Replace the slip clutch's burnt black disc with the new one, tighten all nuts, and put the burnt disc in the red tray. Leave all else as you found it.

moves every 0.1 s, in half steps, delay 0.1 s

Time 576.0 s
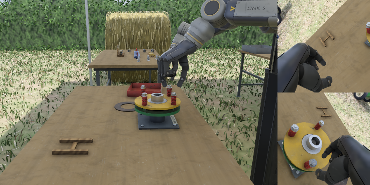C515 R534554519500600500417500445017t515524624i515570625m506543574r490541566l479539559e570529606 L528540434500600500599500487017t515476624i515430625m506457574r490460566l479461560e611490376

R477462600500522500500e562482553
R477472607500522500500e571486548
R477476607500522500500e573488540
R475476607500522500500e570488532
R475474607500522500500e564488526
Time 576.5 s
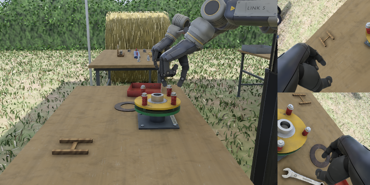C515 R528545547500600500407500463017t515524624i515570625m507544574r490541566l479539560e587524619 L528540434500600500599500487017t515476624i515430625m506457574r490460566l479461560e611490376

R477476600502522500500e550488519
R481480583502518500500e534488512
R486486559500514500500e523492509
R495492530
R500498508
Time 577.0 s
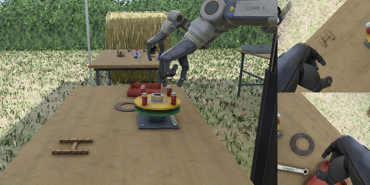C515 R522540569501600499402500479017t515524624i515570625m507544574r490541566l479539560e600521624 L528540434500600500599500487017t515476624i515430625m506457574r490460566l479461560e611490376

hold
hold
hold
hold
R503498497
hold
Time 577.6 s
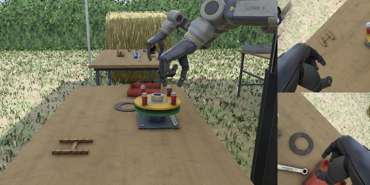C515 R522540570501600500402501479017t515524624i515570625m507544574r490541566l479539560e600521624 L528540434500600500599500487017t515476624i515430625m506457574r490460566l479461560e611490376

hold
hold
B505500500
B516501500
B529501500
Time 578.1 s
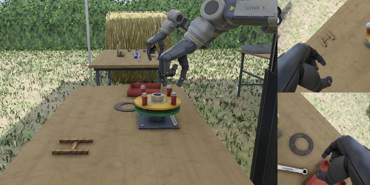C515 R522539569500600500402500479017t515524624i515570625m507544574r490541566l479539560e599521624 L527539434500600500599500487017t515476624i515430625m506457574r490460566l479461560e610490376

B540502500
B546502501
B547502501
B544502500
B535502500
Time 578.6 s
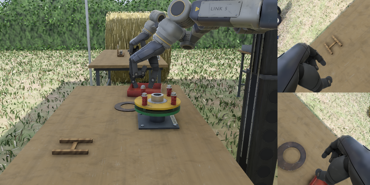C515 R497540567501600500402501479017t515524624i515570625m507544574r490541566l479539560e577521622 L502540432501600500599499487017t515476624i515430625m506457574r490460566l479461560e589490374

B523501500
B510500500
hold
hold
hold
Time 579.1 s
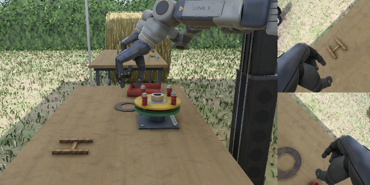C515 R490539567500600500402500479017t515524624i515570625m507544574r490541566l479539560e567521621 L495540431500600500599500487017t515476624i515430625m506457574r490460566l479461560e579490373

hold
hold
hold
hold
hold
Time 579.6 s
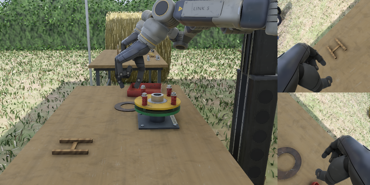C515 R489540566501600500402501479017t515524624i515570625m507544574r490541566l479539560e566521621 L494540431500600500599500487017t515476624i515430625m506457574r490460566l479461560e578490373

hold
hold
Lt500503501i500496501
Lt500513502i499484502
Lt500526501i500473500
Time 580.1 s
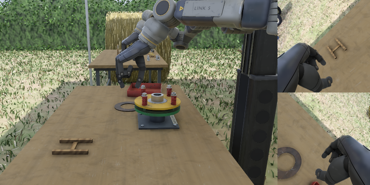C515 R489539567501600500402501479017t515524624i515570625m507544574r490541566l479539560e566521621 L494540431500600500599500487021t515478625i515427626m506457574r490460566l479461560e578490373

Lt500528499i500473497
Lt500523497i501481496
hold
hold
Li500499500
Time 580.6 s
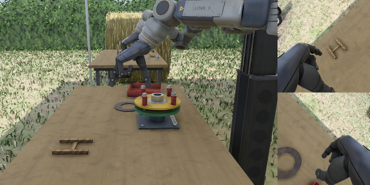C515 R489539567501600500402501479017t515524624i515570625m507544574r490541566l479539560e567521621 L495540431500600500599500487071t515512623i515395623m506457574r490460566l479461560e578490373

hold
Lt500499500i500504501
R512498522 L508502523500502500500t500491501i500517500
R525496552 L513504554500504500500t500486501i500517497
R537494584 L518506584500508500500t500486498i500515490
R547492608 L523508603500510500500t500488492i501513484e409498514
R552490621 L525510611500510500500t501487485i501511488e389496525
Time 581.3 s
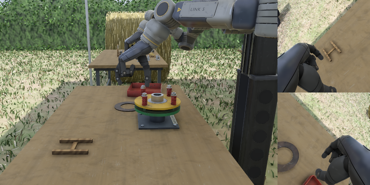C515 R494539577500600500402500479017t515524624i515570625m507544574r490541566l479539560e577523621 L497541442500600500599500483047t515498624i515415620m506457574r490460566l479461560e570491374

R555490623e570532473 L525510611500508500500t501490486i501510494e378502540
R554490621e529558460 L525510611500508500500t501489490i501509498e372508556
R552492621502500500500e501560461 L523510612500510500500t501489496i501506500e371508572
R552492619e501530479 L523510612500510500500t501491499e378508589
R553492617e501506496 L525510611500510500500t500500499i501504499m500500499r500500499l500500499e387510604
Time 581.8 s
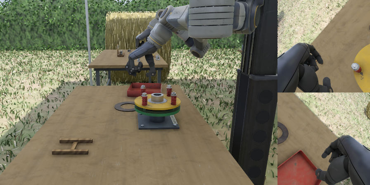C515 R508536611499600500402499479017t515524624i515570625m507544574r490541566l479539560e593533613 L503544473500600500597500475020t517479607i517431608m506457574r490460566l479461560e537491387

R547492602e497496503 L527510611500510500500t499506500i500501500m500499500r500499500l501500500e402510614
R537494575 L527508611500510502500t500499500e417512623
R521494542 L527508611502510501500t500497500m500500501e434510625
R508496515 L526510609502510500500t501495500e450508623
L525510609500510500500t500497499i500503499m500500499r500500499e462508622
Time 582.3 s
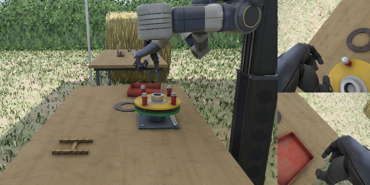C515 R519535635500600500402500479017t515524624i515570625m507544574r490541566l479539560e594533613 L510547504500600500594500466017t517477607i517433608m506456574r490459566l479461560e511494420

L525510609500510500500t500498500i500499500m500500499r500501500e476512621
L526510609502510500500t500499500i500499500m500500501e489510616
L526510609502510501500m500500501e498504610
L529520602502502501500e509512611
L531536593503492503500e519522611
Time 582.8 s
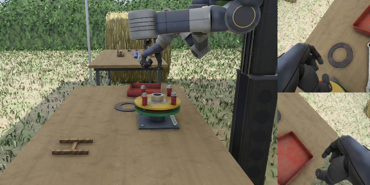C515 R519535635500600500402500479017t515524624i515570625m507544574r490541566l479539560e594532613 L516550535500600499591500457014t517473606i517433608m506457575r490460566l479461560e506496453

L534562570503474505500
L535582543502458508500
L532594523502446508500e550562589
L528596512501440506500e556560579
L520592507501436504500
